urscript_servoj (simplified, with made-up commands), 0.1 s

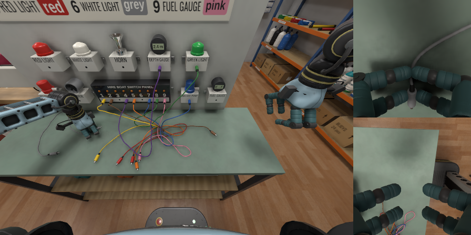R joints 130 76 -105 118 -70 107 41, 375 -319 220, -1 0 -100, -100 -4 1, 25, tips 19 -21 109, 19 21 109, -19 21 109, -19 -20 109. L joints 104 68 -123 86 -83 71 55, 483 431 -8, 0 0 -100, 77 64 0, 0, tips 19 6 108, 19 -8 108, -19 -12 108, -19 12 108. Torso joints 645. Base. Head 0 48. Camera 131 -1 503, 67 0 -74, 0 -100 0
right: servoj([2.2625, 1.3318, -1.8331, 2.0551, -1.2264, 1.8623, 0.7100])
right: rq_move(197)
right: set_thumb([0.019, -0.021, 0.109])
right: set_index([0.019, 0.021, 0.109])
right: set_middle([-0.019, 0.021, 0.109])
right: set_ring([-0.019, -0.020, 0.109])
left: servoj([1.8222, 1.1844, -2.1485, 1.5024, -1.4497, 1.2308, 0.9599])
left: rq_move(255)
left: set_thumb([0.019, 0.006, 0.108])
left: set_index([0.019, -0.008, 0.108])
left: set_middle([-0.019, -0.012, 0.108])
left: set_ring([-0.019, 0.012, 0.108])
set_torso([0.645])
set_base([0.000, 0.000, 0.0000])
set_head([-0.0010, 0.8383])

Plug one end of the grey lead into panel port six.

right: servoj([2.2628, 1.3301, -1.8329, 2.0540, -1.2256, 1.8625, 0.7106])
right: set_thumb([0.019, -0.022, 0.109])
left: servoj([1.8213, 1.1850, -2.1483, 1.5023, -1.4483, 1.2296, 0.9597])
left: set_thumb([0.019, -0.002, 0.102])
left: set_index([0.019, 0.005, 0.099])
left: set_middle([-0.019, 0.000, 0.099])
left: set_ring([-0.019, 0.000, 0.100])
set_head([-0.0025, 0.8374])
